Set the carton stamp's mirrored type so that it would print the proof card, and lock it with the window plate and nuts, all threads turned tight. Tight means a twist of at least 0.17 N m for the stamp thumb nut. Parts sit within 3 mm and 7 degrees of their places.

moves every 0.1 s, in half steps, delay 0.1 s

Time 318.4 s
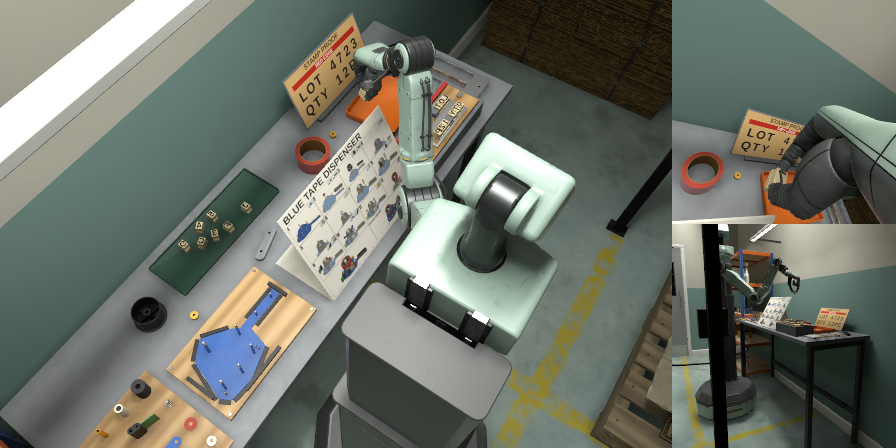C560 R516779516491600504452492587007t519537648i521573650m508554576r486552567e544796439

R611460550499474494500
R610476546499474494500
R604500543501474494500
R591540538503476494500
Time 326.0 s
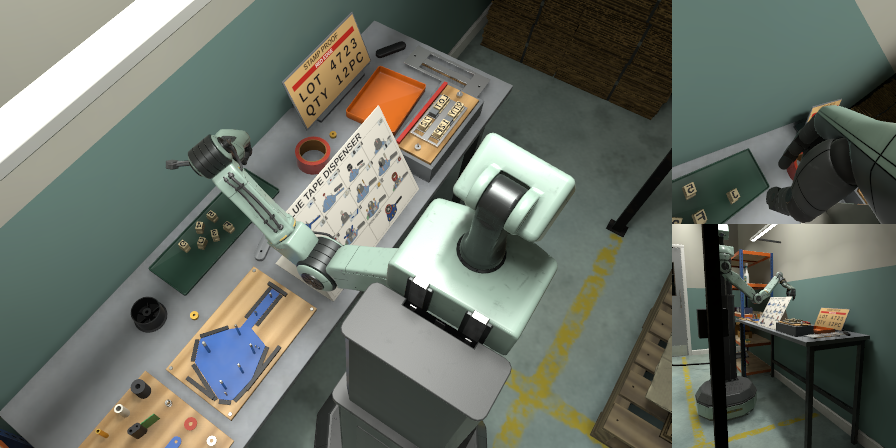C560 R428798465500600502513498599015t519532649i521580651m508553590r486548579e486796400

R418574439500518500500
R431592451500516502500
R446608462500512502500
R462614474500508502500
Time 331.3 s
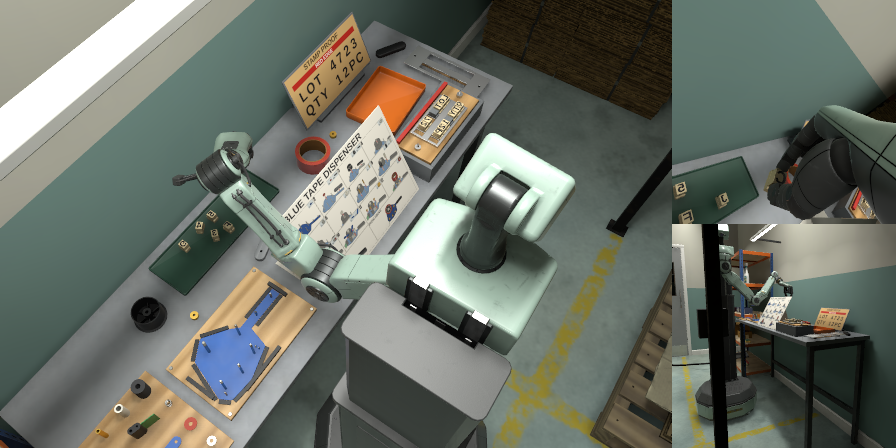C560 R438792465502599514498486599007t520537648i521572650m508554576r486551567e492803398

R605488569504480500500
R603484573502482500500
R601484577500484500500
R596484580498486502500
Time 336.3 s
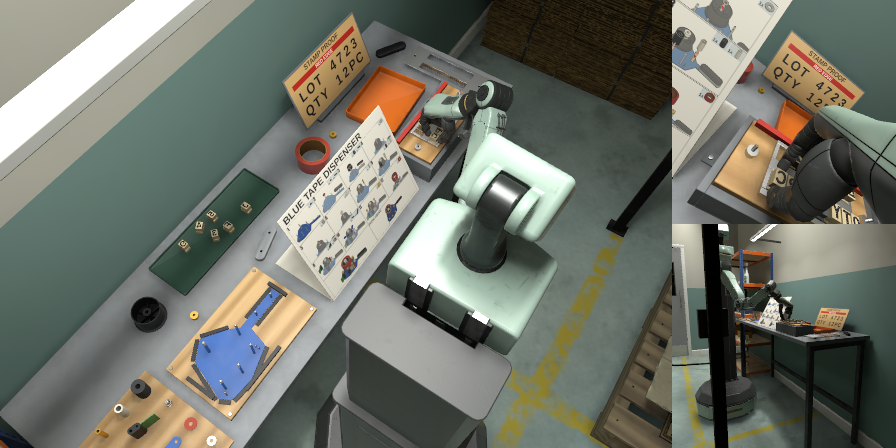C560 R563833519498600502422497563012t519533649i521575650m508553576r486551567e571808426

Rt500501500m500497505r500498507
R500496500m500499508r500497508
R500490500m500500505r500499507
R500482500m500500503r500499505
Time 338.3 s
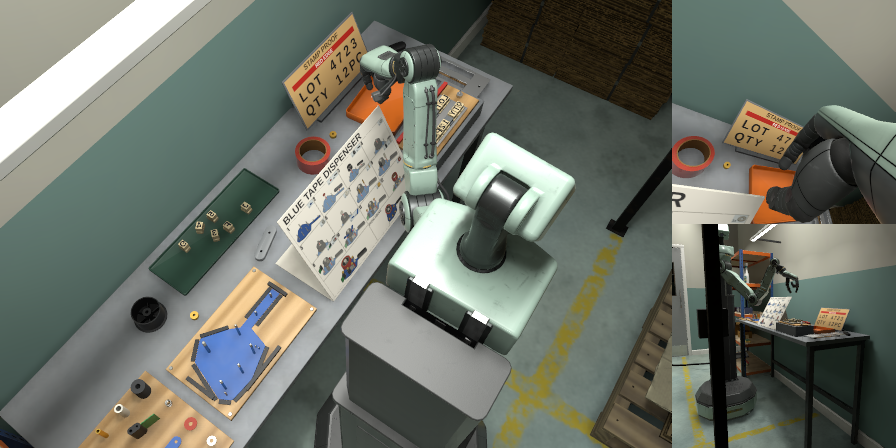C560 R519781513499599512448489585014t519533649i520580650m508552590r486548580e545799437

R385518450500508502500
R389520444498504502500
R392522436494502501500
R394520433494498503500
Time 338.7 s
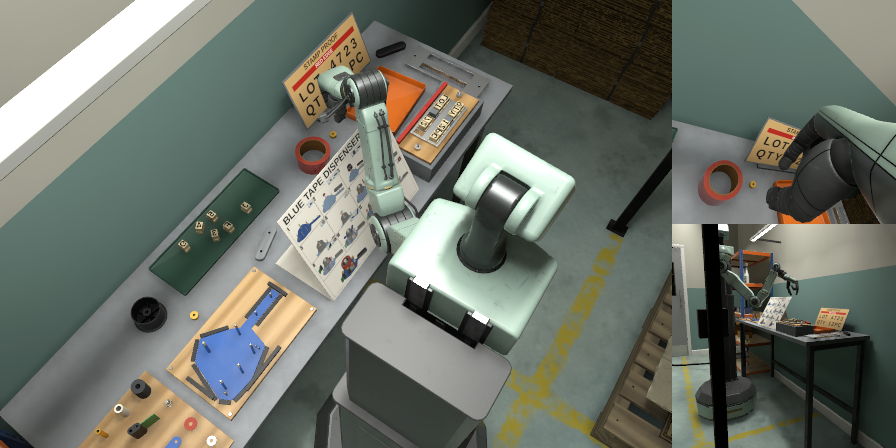C560 R491786501499599512456489589014t519533649i520580650m508552590r486548580e529804428

R396522433492498503500
R396522433492500503500
R394520433494502503500
R392518433496504502500
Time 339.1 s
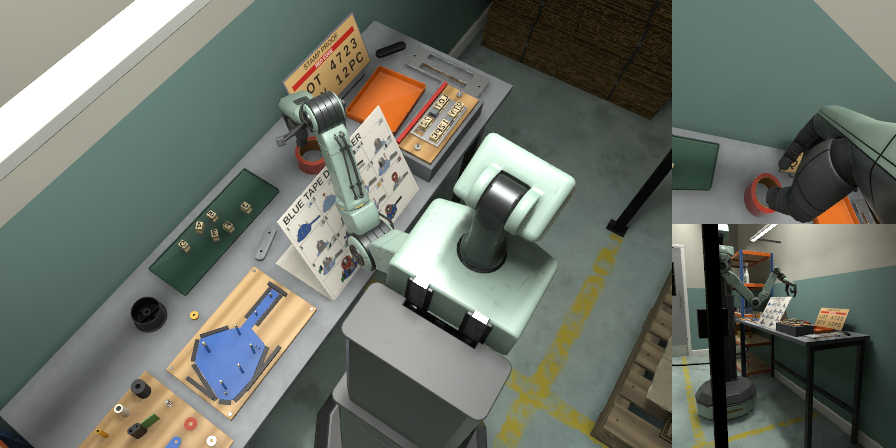C560 R470790487497600507456493590014t519533649i520580650m508552590r486548580e516806419

R392518435496508500500
R392518436496512500500
R390516438496514500500
R392522440498516500500
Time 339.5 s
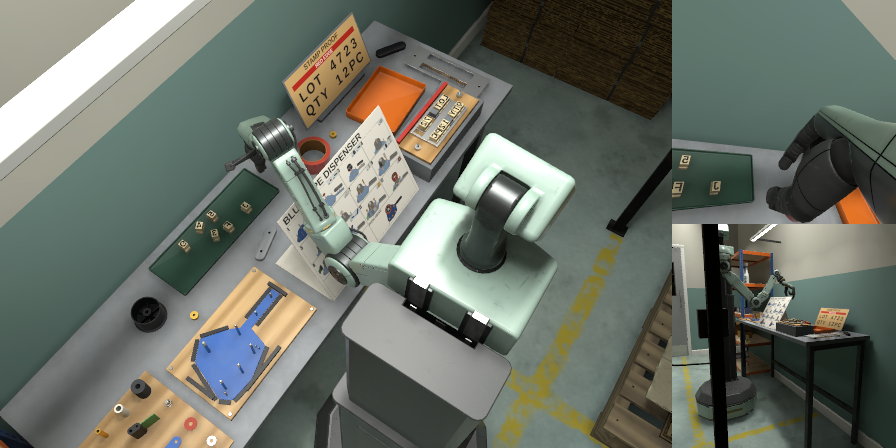C560 R443795470498600503463496593014t519533649i520580650m508552590r486548580e503806408

R393534443500518500500
R405554448500516500500
R422580458500514500500
R441604468500512500500
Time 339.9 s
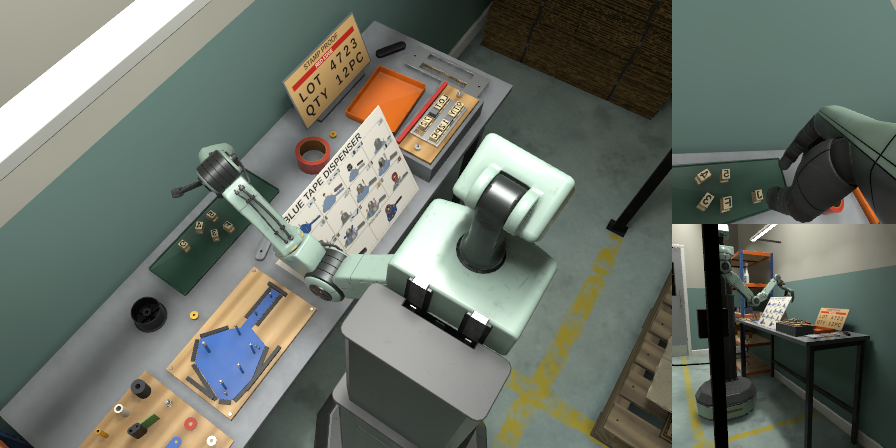C560 R423802459499600502474497597014t519533649i520580650m508552590r486548580e492803398

R460616478500508500500
R475620487500504502500
R485620492
R494602495
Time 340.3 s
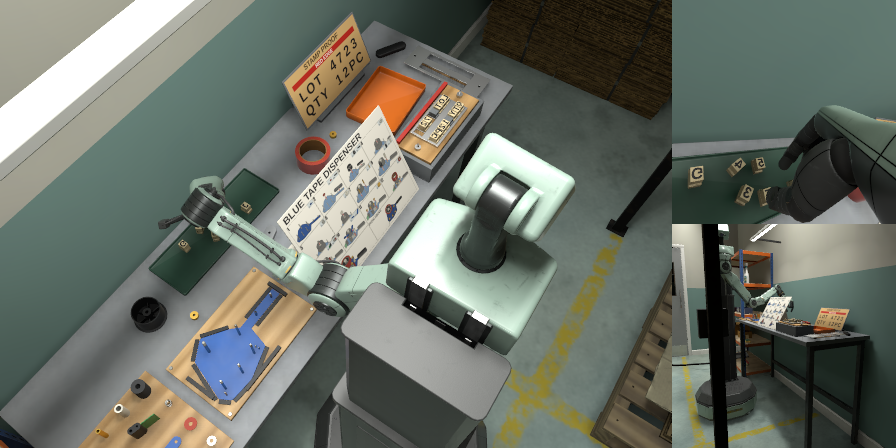C560 R412830453500600502481498598014t519533649i520580650m508552590r486548580e493807391

R500574498
R502544500
R502518502
hold
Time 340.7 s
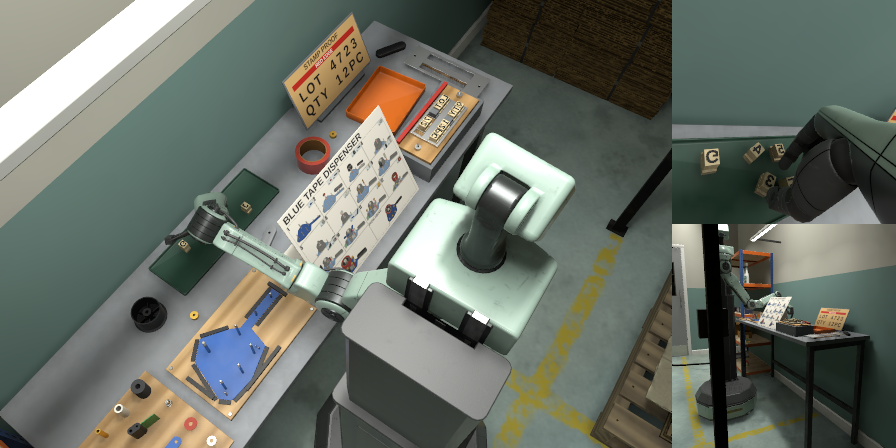C560 R412844453500600502481498598014t519533649i520580650m508552590r486548580e497811388

R502500500500502500500
R502500500
hold
R500504502
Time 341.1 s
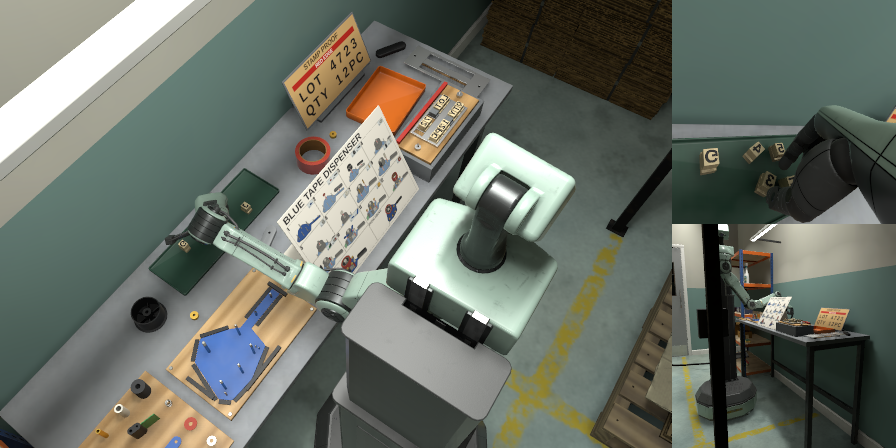C560 R412844453500600502482498598014t519533649i520580650m508552590r486548580e497811388

R498510502
R496516500
R496518500500498500500
R498518500
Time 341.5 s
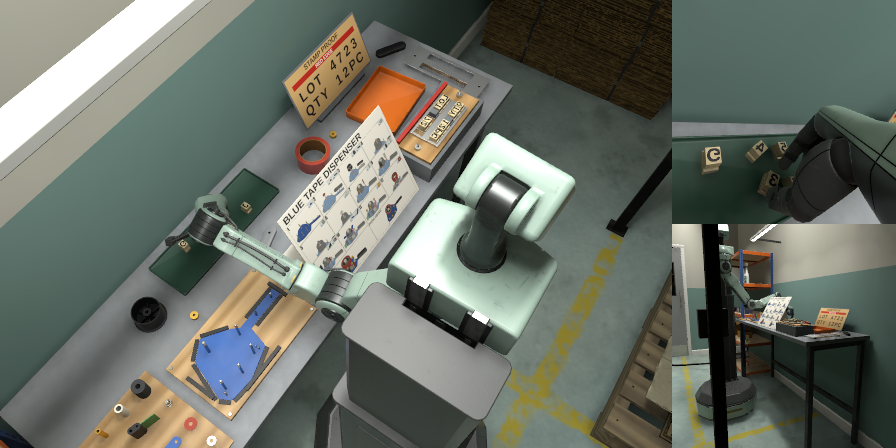C560 R411847453500600502482498598014t519533649i520580650m508552590r486548580e497811388

R500516500
R500514500t500503500i501495500
R500510500t500505500i501493500
R500506500
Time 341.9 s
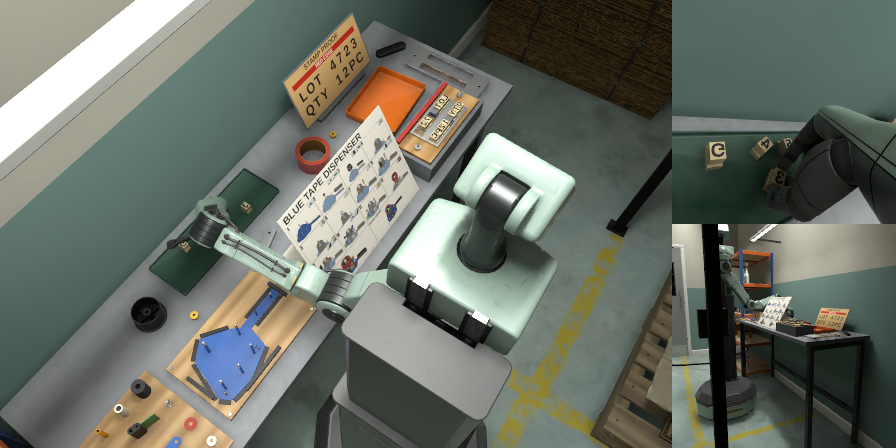C560 R411851453500600502481498598011t520534649i521577651m508552590r486548580e498811388

Rt500504500
Rt500503499i500494498m500500499
Rt501508498i502490497m500500497r500500497
Rt501512496i502486495m500499496r500500496
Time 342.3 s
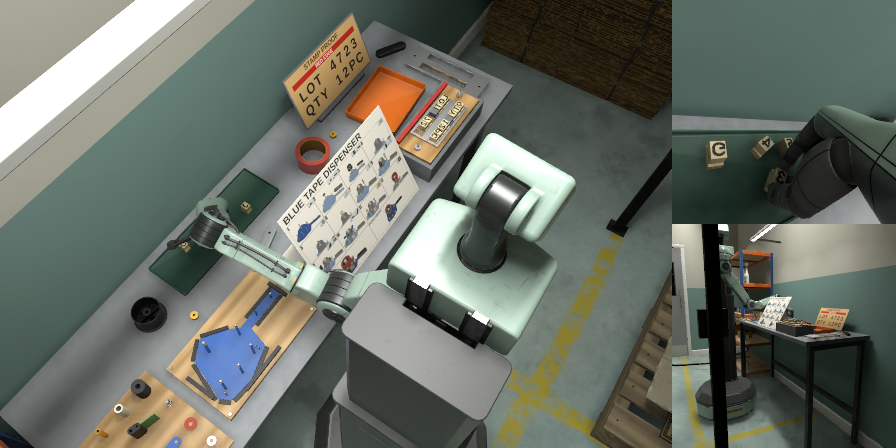C560 R411851453500600502481498598008t519536649i521573650m508552589r486548580e498811388

R500486500i502488496m500500496
R500462500t501513496i502487496m500500496r500500497
R500428500m500500496r500500497
R504400500t501513497m500500496r500500497
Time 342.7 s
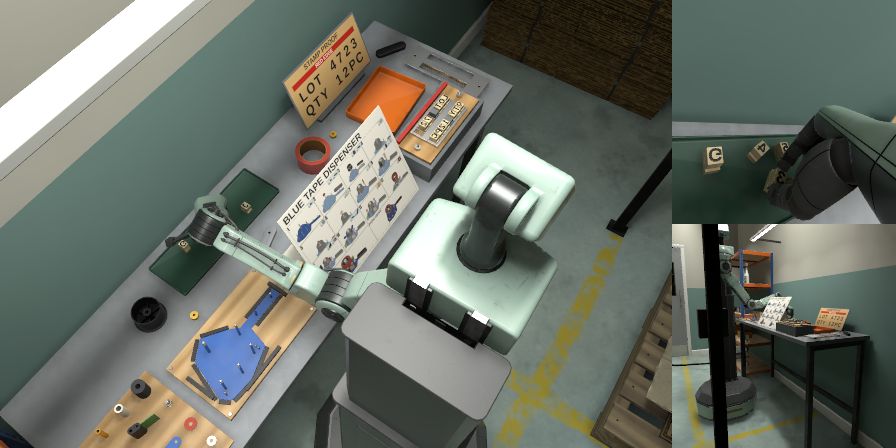C560 R411845453500600502481498598007t520537648i521572650m508552584r486548575e497811388

R506380505m500500496r500501497
R507374507500500500500m500500496r500501497
R513372509500498500500
R521372514m500501497r500501497
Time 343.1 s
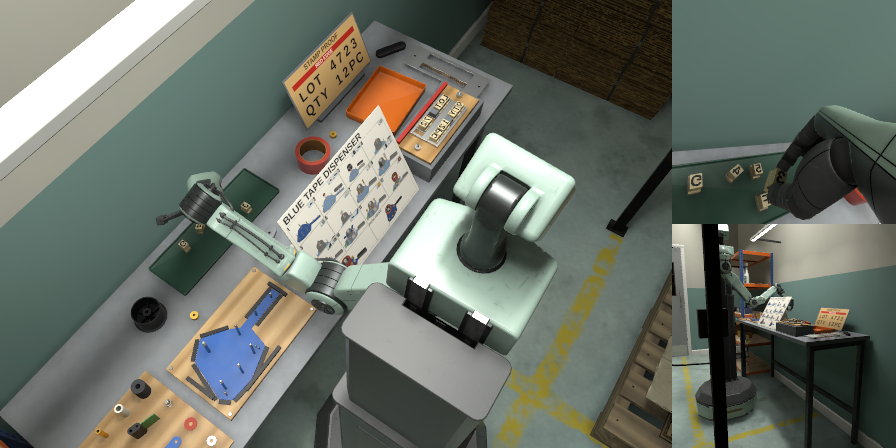C560 R412819454499600503480497598007t519537648i521573650m508552578r486549571e492806391

R530374521500496500500
R540380526502494500500
R556392538502494500500m500501499r500502499
R573410550502492500500
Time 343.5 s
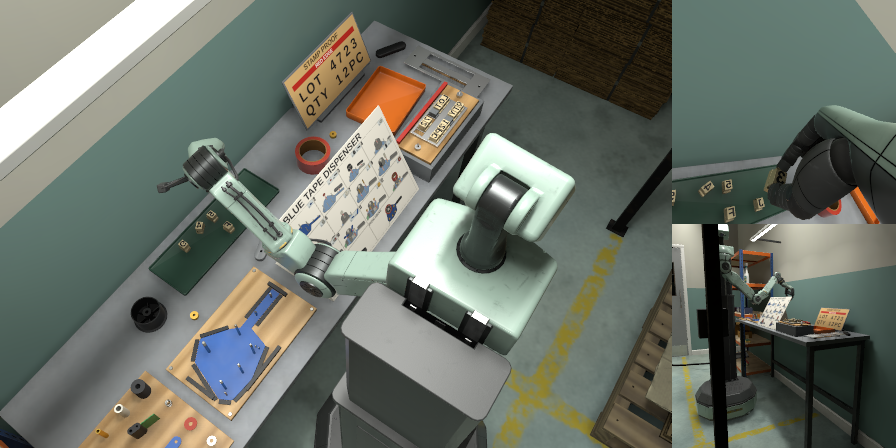C560 R420792459497600504477496597007t519537648i521573650m508553576r486550568e487798398

R590436560502488502500
R602468567502488502500
R607490571502488502500
R609498572502486502500
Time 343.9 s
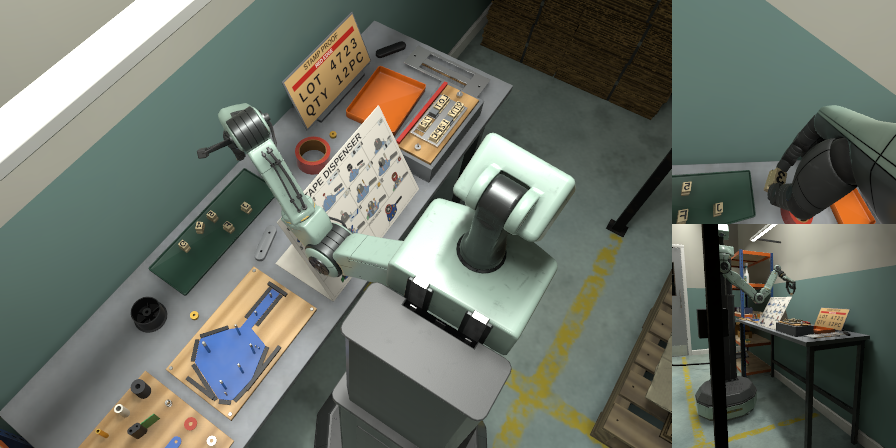C560 R437781471496600505470494595008t519537648i521573650m508554576r486552568e493796410

R609498570502486502500
R610500568500486502500
R609498570498486500500
R611496570498486500500
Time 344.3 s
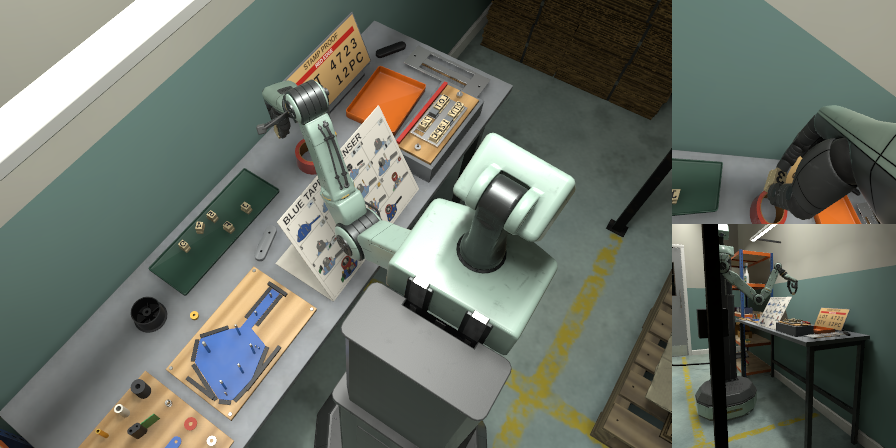C560 R464781489493600505458492591008t519537648i521573650m508554576r486552568e509799422

R610496568498486500500
R612498566498486498500
R614496562500484498500
R615496556500484500500
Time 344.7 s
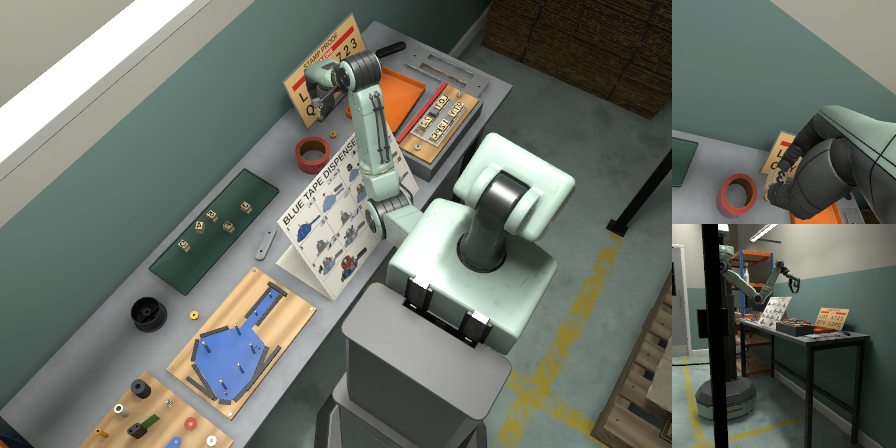C560 R489780504494600503448494585008t519537648i521573650m508554576r486552568e526797434

R617498552498484500500
R620498549498484498500
R620498543500484496500t503513497i502488497
R621498539500482496500
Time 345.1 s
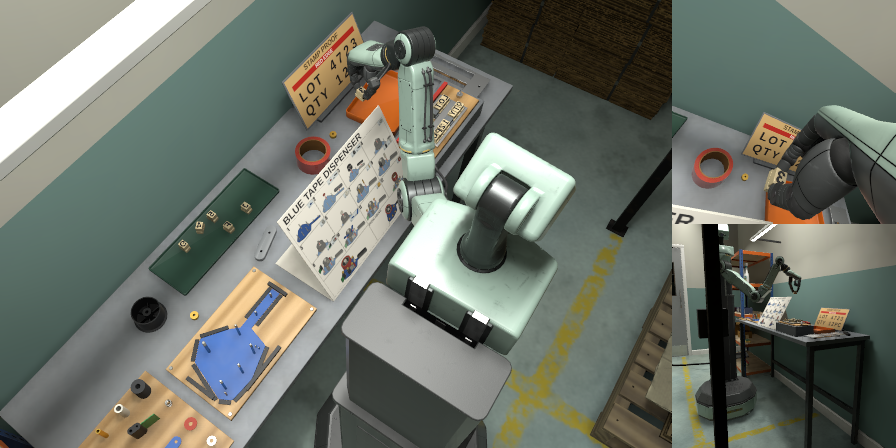C560 R515780516495600502437495578008t519537648i521573650m508554576r486552568e544793442

R619510534500482496500
R617528530500484496500
R602558525500486498500t501511497i501488496
R581586518502488498500t501510497i501489496
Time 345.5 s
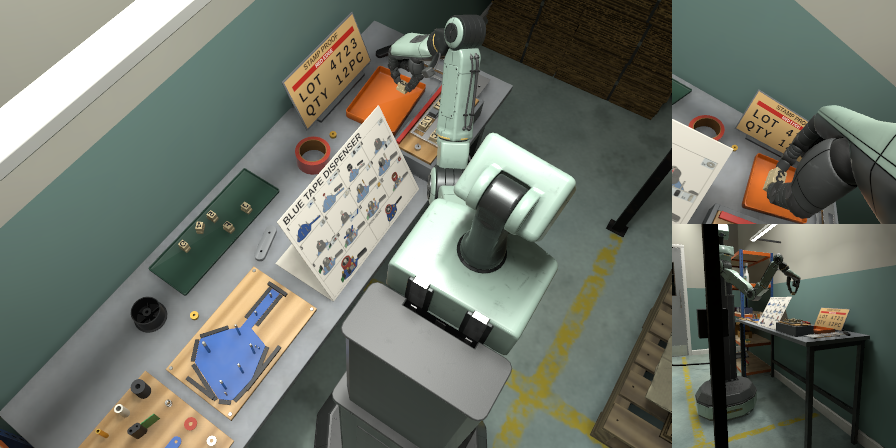C560 R541784523497600501427497569007t521538649i522573651m508554575r486552568e561789446

R557608514502492496500i501489497
R537620510500496498500i502489497
R524624504500498498500t501512496i502488496
R512620501502498498500i502487496
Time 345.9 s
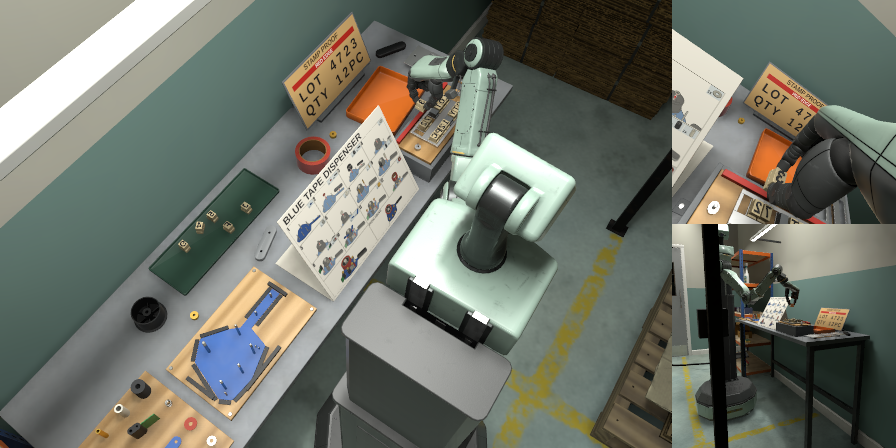C560 R552805526498600501423498564007t521537648i521573650m508554575r486552568e568796439

R504602500
R500574500t501513497
R500544500
R498518498
